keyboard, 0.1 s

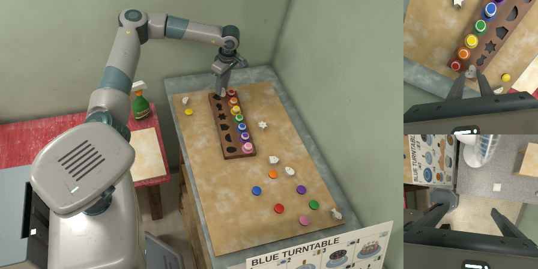R 218 548 -143, 0 100 0, 24 0 -97, 128. L 144 934 924, 0 100 0, -62 0 -79, 35. Base. Camera 1888, 5 81 59, 100 -6 0

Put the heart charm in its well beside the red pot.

L> a2 f1 w2 x6
